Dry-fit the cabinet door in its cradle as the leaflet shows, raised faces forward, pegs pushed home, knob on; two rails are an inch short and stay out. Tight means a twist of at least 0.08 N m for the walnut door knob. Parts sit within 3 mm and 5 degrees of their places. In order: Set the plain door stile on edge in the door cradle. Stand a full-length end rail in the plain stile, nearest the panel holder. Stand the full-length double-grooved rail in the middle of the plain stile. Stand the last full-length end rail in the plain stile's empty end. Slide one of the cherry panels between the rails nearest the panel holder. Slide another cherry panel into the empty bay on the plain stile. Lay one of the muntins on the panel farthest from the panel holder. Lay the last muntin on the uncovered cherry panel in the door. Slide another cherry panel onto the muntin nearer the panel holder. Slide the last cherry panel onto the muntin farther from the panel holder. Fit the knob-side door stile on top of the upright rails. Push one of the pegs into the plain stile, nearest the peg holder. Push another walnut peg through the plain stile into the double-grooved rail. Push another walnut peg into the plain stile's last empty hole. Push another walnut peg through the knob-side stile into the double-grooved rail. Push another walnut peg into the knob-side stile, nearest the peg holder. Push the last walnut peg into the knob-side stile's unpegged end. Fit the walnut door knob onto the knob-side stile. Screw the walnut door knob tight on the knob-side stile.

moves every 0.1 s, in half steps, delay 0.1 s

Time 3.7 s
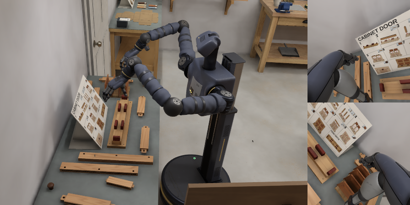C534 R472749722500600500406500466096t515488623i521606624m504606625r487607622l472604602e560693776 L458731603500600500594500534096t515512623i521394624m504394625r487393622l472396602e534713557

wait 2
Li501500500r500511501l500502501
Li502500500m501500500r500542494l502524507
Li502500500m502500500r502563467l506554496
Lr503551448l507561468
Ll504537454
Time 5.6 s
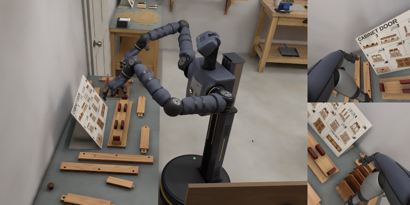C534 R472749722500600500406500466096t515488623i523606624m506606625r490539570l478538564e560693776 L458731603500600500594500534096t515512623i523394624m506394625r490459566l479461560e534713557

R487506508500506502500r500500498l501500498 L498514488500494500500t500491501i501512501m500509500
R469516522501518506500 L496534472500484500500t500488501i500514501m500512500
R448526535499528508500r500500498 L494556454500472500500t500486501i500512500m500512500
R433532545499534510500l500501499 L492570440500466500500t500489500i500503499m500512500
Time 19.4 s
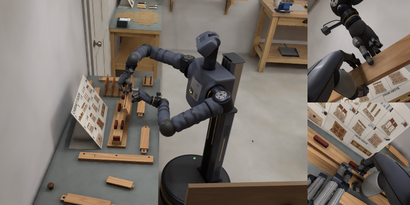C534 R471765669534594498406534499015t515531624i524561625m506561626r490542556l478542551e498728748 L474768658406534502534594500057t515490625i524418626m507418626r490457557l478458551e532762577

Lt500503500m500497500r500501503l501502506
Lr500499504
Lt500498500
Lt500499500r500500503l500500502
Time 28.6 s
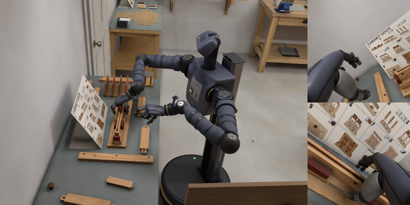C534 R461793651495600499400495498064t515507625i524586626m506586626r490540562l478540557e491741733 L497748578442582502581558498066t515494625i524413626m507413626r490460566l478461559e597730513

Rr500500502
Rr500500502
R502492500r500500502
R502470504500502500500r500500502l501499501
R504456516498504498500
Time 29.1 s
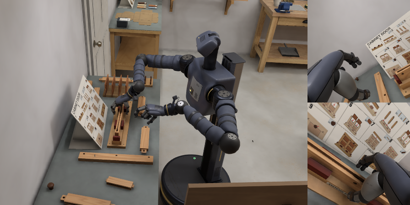C534 R461792651495600499400495498065t515507625i524586626m507586626r490540565l478540559e491740733 L497748578442582502582558498066t515494625i524413626m507413626r490460566l478461559e597730513

R507464537495508495500
R508474562495516491500
R509476586493522489500 L500500502
R511476599490524487500e550476580
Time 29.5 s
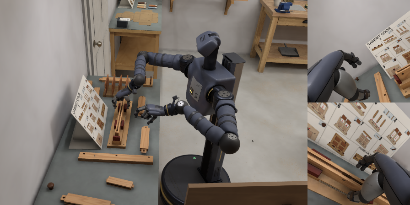C534 R462784661500600495400500508065t515507625i524586626m507586626r490540566l479539560e497737745 L497748578442582502581558498066t515494625i524413626m507413626r490460566l478461559e597730513

R511476605490526487500
R509476606491526491500
R509482602491526495500
R505486590494524499500
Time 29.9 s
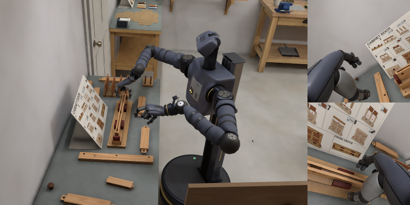C534 R464779684505599487404509527065t515507625i524586626m507586626r490540566l479539560e512732763 L497748578442582502581558498066t515494625i524413626m507413626r490460566l478461559e597730513

R503490570494518503500
R501492556497514504500
R501494552497512504500
R499492559495514505500
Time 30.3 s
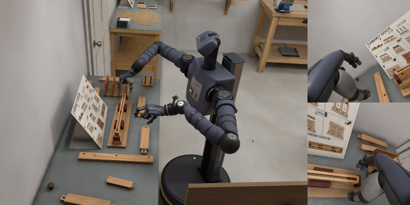C534 R465777699501598482408508539065t515507625i524586626m507586626r490540566l479539560e523730772 L497748578442582502581558498066t515494625i524413626m507413626r490460566l478461559e597730513

R498492579493520507500
R494494597491526509500
R491494606489528511500
R488496608489526511500
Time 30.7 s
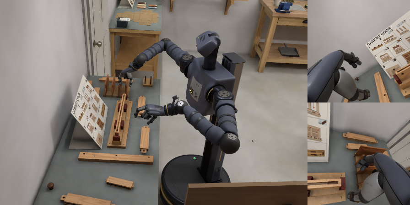C534 R463776717492597477416506553065t515507625i524586626m507586626r490540566l479539560e541727780 L497748578442582502581558498066t515494625i524413626m507413626r490460566l478461559e597730513

R484498609491526509500e573490521
R479500607491526507500
R475502606493528505500
R471504606494528499500
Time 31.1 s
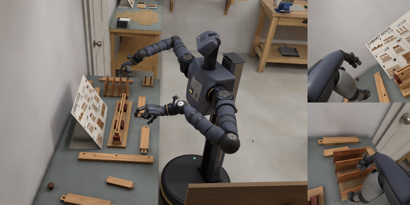C534 R458775741481594472427506569065t515507625i524586626m507586626r490540566l479539560e553725783 L497748578442581502581558498066t515494625i524413626m507413626r490460566l478461559e597730513

R467504605493526495500
R464506601495526491500
R460512596498530486500
R458518586500530484500
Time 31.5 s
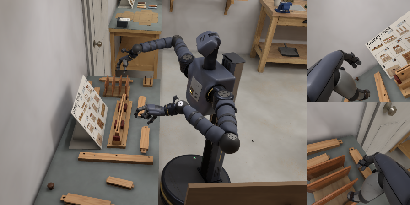C534 R451776764480594472444513582065t515507625i524586626m507586626r490540566l479539560e550725782 L497748578442581502581558498066t515494625i524413626m507413626r490460566l478461559e597730513

R462522567504526483500
R466522551506522485500
R471520538506520487500
R470526530508522487500
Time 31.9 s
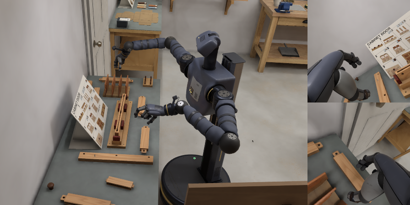C534 R443781778487596477462517591065t515507625i524586626m507586626r490540566l479539560e538727779 L497748578442582502581558498066t515494625i524413626m507413626r490460566l478461559e597730513

R457542530512528484500
R447558527516534482500
R443568515522538483500e390530429
R450566504523534487500
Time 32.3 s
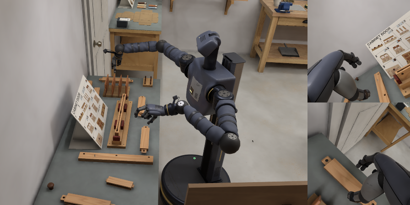C534 R433792785495599488486512598065t515507625i524586626m507586626r490540566l479539560e517733768 L497748578442582502581558498066t515494625i524413626m507413626r490460566l478461559e597730513

R462548499519526494500
R480532499514516496500
R492514499
R498502500502502500500
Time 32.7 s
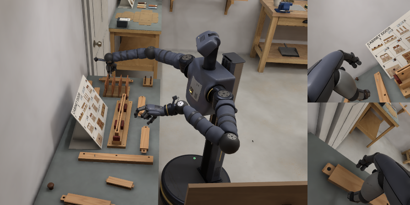C534 R427802785500600500502500600065t515507625i524586626m507586626r490540566l479539560e506738757 L497748578442582502582558498066t515494625i524413626m507413626r490460566l478461559e597730513

hold
hold
hold
R500524498
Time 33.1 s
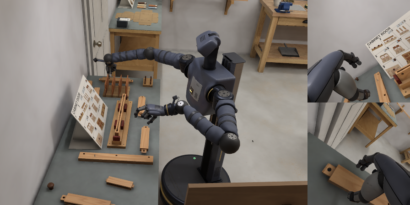C534 R426802785500600500503500600065t515507625i524586626m507586626r490540566l479539560e506738756 L497748578442582502582558498066t515494625i524413626m507413626r490460566l478461559e597730513

R500548498
R498548498
R498534498
R500518500
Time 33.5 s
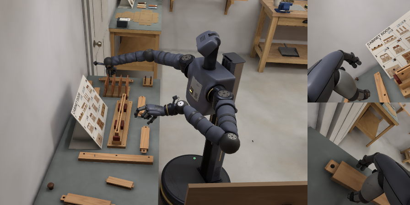C534 R426810785500600500503500600065t515507625i524586626m507586626r490540566l479539560e504742754 L497748578442582502582558498066t515494625i524413626m507413626r490460566l478461559e597730513

hold
R502500500
hold
Rt500503500i500497500m500495500
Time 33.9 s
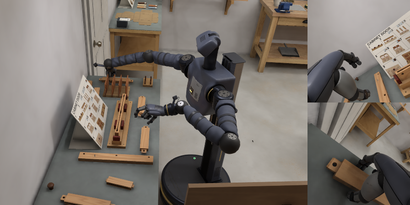C534 R426811785500600500503500600065t515507625i524586626m507586626r490540566l479539560e504742754 L497748578442582502581558498066t515494625i524413626m507413626r490460566l478461559e597730513

Rt500504500i500496500
Rt500504500m500495500
Rt500504500i500496500m500494500
Rt500504500i500495500m500494500
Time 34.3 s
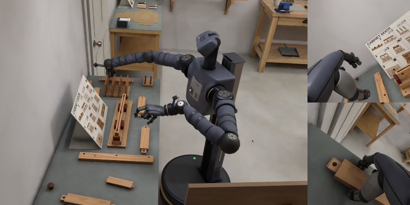C534 R426812785500600500503500600057t515511625i524583626m507581626r490540566l479539560e504742754 L497748578442582502581558498066t515494625i524413626m507413626r490460566l478461559e597730513

Rt500504500i500495500m500494500
Rt500504500i500495500m500499500
Rt500504500i500494500
Rt500499500i500494500
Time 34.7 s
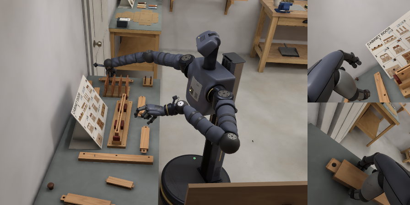C534 R426812785500600500503500600048t515514625i524577626m507577626r490540566l479539560e504742754 L497748578442582502581558498066t515494625i524413626m507413626r490460566l478461559e597730513

Rt500508499i500495499m500494498l500500499
Rt501526494i499488497m499486496r500501498l500500498
Rt503542487i498481495m499480493r500500497l501500497
Rt504545484i498479494m499479493r500500497
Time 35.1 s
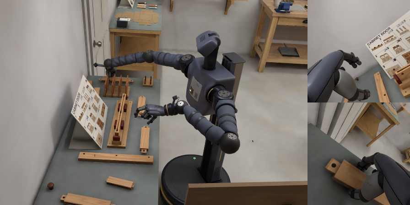C534 R426811785500600500503500600044t515516624i524574625m506575625r490540565l479539559e504742754 L497748578442582502581558498066t515494625i524413626m507413626r490460566l478461559e597730513

Rt505546483i497477493m499477492r500500497l501501497
Rt505545483r500500497
Rr500500497l500500498
Rr500500497l500500498
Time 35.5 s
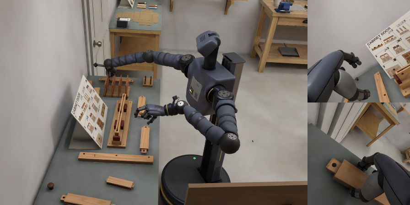C534 R426811785500600500503500600043t515517624i523574625m506574625r490540561l479540555e504742754 L497748578442582502581558498066t515494625i524413626m507413626r490460566l478461559e597730513

hold
Rr500501497l500501498
hold
R500502500
Rr500501499l500501499
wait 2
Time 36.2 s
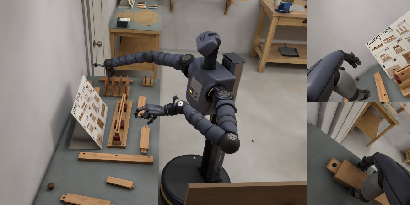C534 R426811785500600500503500600043t515517624i523574625m506574625r490542557l478541552e504742753 L497748578442582502581558498066t515494625i524413626m507413626r490460566l478461559e597730513

R500474500r499501499l500501499
R500446500
R500428502
R502422500
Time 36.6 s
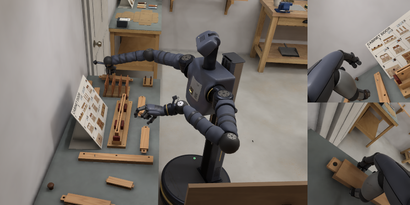C534 R426802785500600500503500600043t516517624i523574625m505574625r490542556l478542551e506739756 L497748578442582502582558498066t515494625i524413626m507413626r490460566l478461559e597730513

R502434500
R500456500
R500478500
R500492500
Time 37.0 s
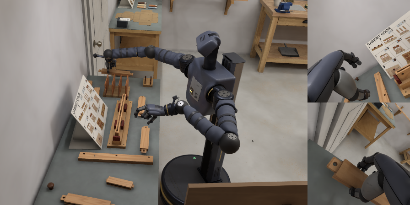C534 R426792785500600500503500600043t516517624i523574625m505574625r489542556l478542551e507735758 L497748578442582502582558498066t515494625i524413626m507413626r490460566l478461559e597730513

hold
hold
Rt503545483r500501500
hold
B500500497
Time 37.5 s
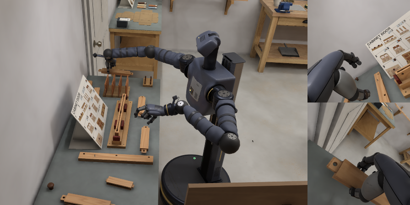C534 R426792785500600500503500600043t515517624i523574625m505574625r490543556l478542551e507735758 L497748578442582502582558498066t515494625i524413626m507413626r490460566l478461559e597730513

B500500488
R502498500500500498500 B500500475
R502500504 L500500502 B500500461
R503500506 L499500504 B500500450
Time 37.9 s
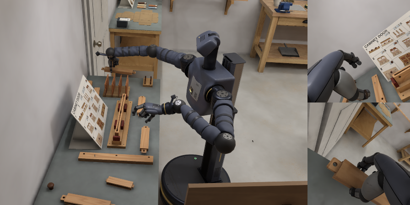C534 R436792796500600500510500600043t515517624i523574625m505574625r490543556l478542551e514735764 L492748585442581507581558492066t515494625i524413626m507413626r490460566l478461559e587730514

B500500441
B500500434
R502498500 B500500429
B500500426
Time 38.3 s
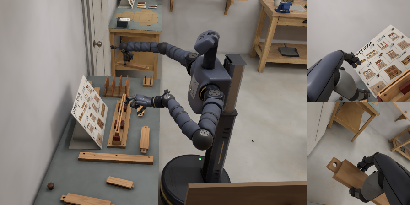C534 R467792827500600500529500596043t515517624i523574625m505574625r490543556l478542551e538735780 L480748609445582518578558476066t515494625i524413626m507413626r490460566l478461559e559730520

B500500426
R502498500 B500500428
B500500432
B500500439
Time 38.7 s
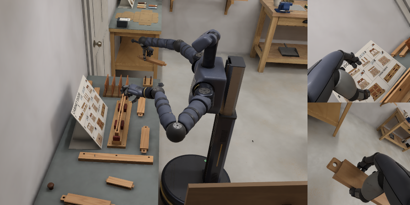C534 R509792853500600500550500587042t515517624i523574625m505574625r490543556l478542551e567735791 L473748637450582529571558460066t515494625i524413626m507413626r490460566l478461559e531730533

B500500448
R498498498 B500500459
B500500471
R496498497 B500500485
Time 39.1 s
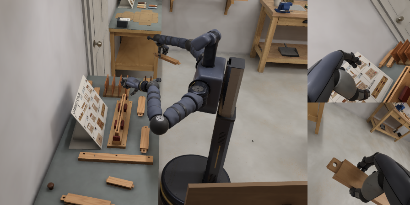C534 R536792863500600500561500580042t515517624i523574625m505574625r490543556l478542551e585735794 L472748654454582535565558451066t515494625i524413626m507413626r490460566l478461559e515730543

R496498497 L499500496
R496496497
hold
hold
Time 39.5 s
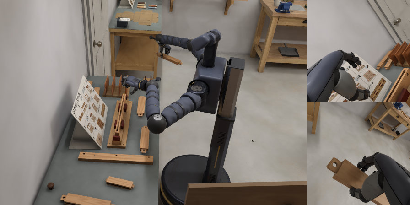C534 R536792863500600500561500579042t515517624i523574625m505574625r490543556l478542551e585735794 L472748654455582536565558450066t515494625i524413626m507413626r490460566l478461559e515730544

hold
R487494475504486499500
R471488449510470499500
R463482430514458498500
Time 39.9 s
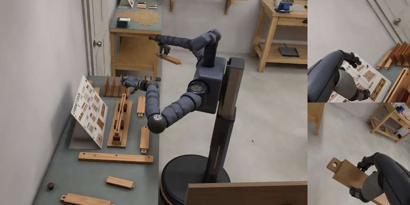C534 R533791858500600504552497585042t515517624i523574625m505574625r490543556l478542551e591735795 L472748655455582536565558450066t515494625i524413626m507413626r490460566l478461559e515730544

R457480417514452498500
R454480411516448496500
R452480411518446496500
R451480412518448496500
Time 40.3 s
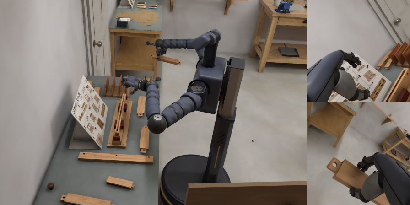C534 R523786840498599517516483597042t515517624i523574625m505574625r490543556l478542551e600733796 L472748654455582536565558450066t515494625i524413626m507413626r490460566l478461559e515730544

R452482411520450496500
R458484421520452496500
R463486432518458496500
R471488449516470496500e494494501
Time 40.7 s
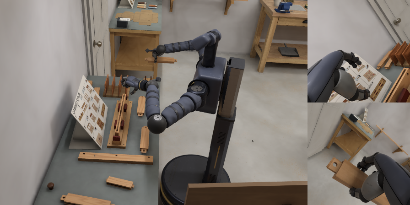C534 R514783823493595530480469593042t515517624i523574625m505574625r490543556l478542551e602734796 L472748654455582536565558450066t515494625i524413626m507413626r490460566l478461559e515730544

R479490460512476497500
R477488459514476496500
R473490449518472496500
R468486436521462493500
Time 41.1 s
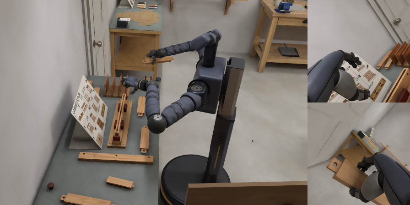C534 R508780813488591540462459583042t515517624i523574625m505574625r490543556l478542551e601733796 L472748654455582536565558450066t515494625i524413626m507413626r490460566l478461559e515730544

R462482426525456493500
R460482420529454492500
R459482418531454492500
R462482420533454492500t503545483i499477494m500477491
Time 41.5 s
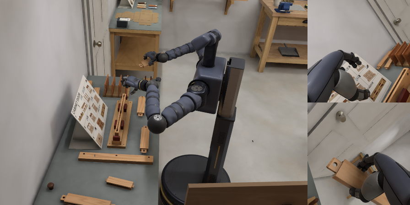C534 R499776797477582553435447554042t515517624i523574625m505574625r490543556l478542551e597735796 L472748654455582536565558450066t515494625i524413626m507413626r490460566l478461559e515730544

R464482420533456492500e476500499
R466482420533456492500e473500497
R466480420535454493500e477502497
R468482419535454493500e477500497
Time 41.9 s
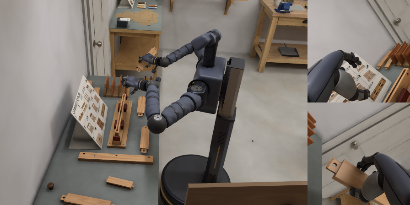C534 R491772779462568562420442514042t515517624i524574625m506574625r490543556l478542551e592736795 L472748654455582536565558450066t515494625i524413626m507413626r490460566l478461559e515730544

R467482417533456494500
R469482417533456494500
R469484417535456493500
R471486417536456495500
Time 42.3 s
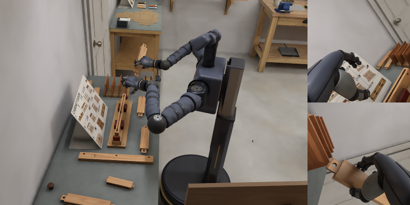C534 R483768761443553563419448471042t515517624i524574625m506574625r490543556l478542551e586736794 L472748654455582536565558450066t515494625i524413626m507413626r490460566l478461559e515730544

R473488413536456497500e469496494
R473488411536456499500e463488493
R473490411534456502500
R475492410535456504500
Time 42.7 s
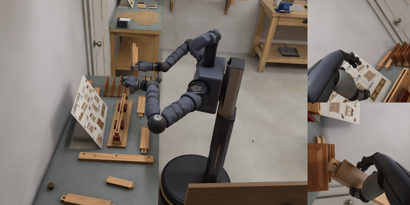C534 R477765741424537553435462434042t515517624i524574625m506574625r490543556l478542551e578734793 L472748654455582536565558450066t515494625i524413626m507413626r490460566l478461559e515730544

R474494408535456506500
R474498407534456510500e451496482
R472502407534456514500e449496480
R472506405532456516500e449508476
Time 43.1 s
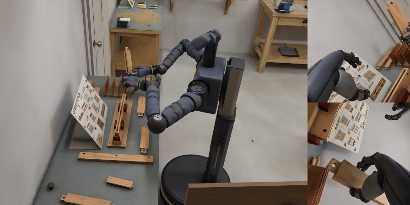C534 R470764719407519532464480409042t514517624i524574625m506574625r490543556l478542551e568734789 L472748654455582536565558450066t515494625i524413626m507413626r490460566l478461559e515730544

R474508407530458516500e450516474
R478508418526464517500e457518475
R480510434520470514500e463516476
R486518455513480508500t505545483i497477494e476518483
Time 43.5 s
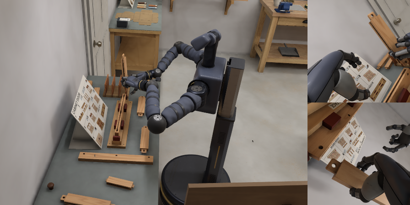C534 R465765700400503508492497400042t514517624i524574625m506574625r490543556l478542551e558737783 L472748654455582536565558450066t515494625i524413626m507413626r490460566l478461559e515730544

R493524477507488505500e489522489
R499516492
hold
hold
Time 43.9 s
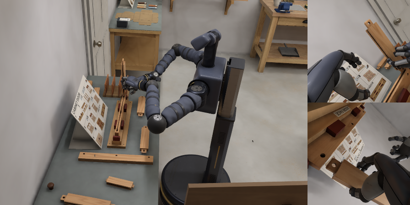C534 R464769697400501503497500400043t515517624i524574625m506574625r490543556l478542551e556740782 L472748654455582536565558450066t515494625i524413626m507413626r490460566l478461559e515730544

hold
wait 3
R500496502
hold
R500498500
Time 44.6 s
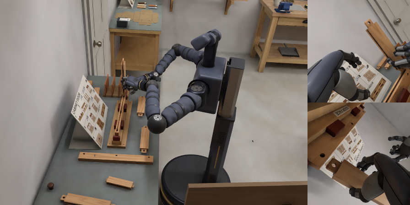C534 R464768697400501503497499400043t515517624i524574625m506574625r490543556l478542551e556740782 L472748654455582536565558450066t515494625i524413626m507413626r490460566l478461559e515730544

hold
hold
R500502498500498502500
R501504496501496506500
R502508498
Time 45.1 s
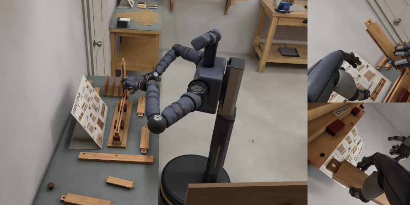C534 R464769696400499501499500400043t515517624i524574625m506574625r490543556l478542551e557742782 L472748654455582536565558450066t515494625i524413626m507413626r490460566l478461559e515730544

R502510500500498502500
R500508500
R500508500
R500508500
